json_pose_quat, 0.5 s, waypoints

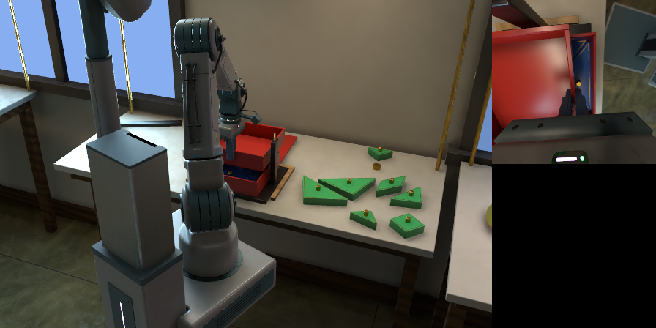R 424 250 119, 0 0 -100, -95 -32 0, 6. Base. Camera -669 -735 939, 66 56 -50, 65 -76 0
{"arm": {"position": [0.424, 0.250, 0.119], "rotation": [0.000, 0.812, -0.584, -0.001], "gripper": 0.006}, "base": [0.000, 0.000, 0.000]}

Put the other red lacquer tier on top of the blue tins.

{"arm": {"position": [0.378, 0.235, 0.120], "rotation": [-0.001, 0.812, -0.583, 0.000], "gripper": 0.000}}
